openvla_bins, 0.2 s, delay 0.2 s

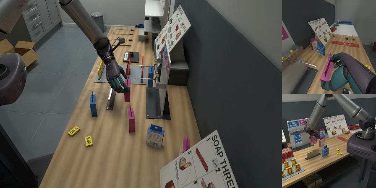R -67 -47 895, 56 65 50, -4 63 -78, 64, tips 15 8 125, 21 87 125, 4 87 125, -12 82 122, -28 84 109. Camera 702, 4 -77 -63

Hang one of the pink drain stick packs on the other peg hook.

129 128 128 128 128 128 131 128 128 128 128 128 128 128 128 128 128 128 128 128 128 128
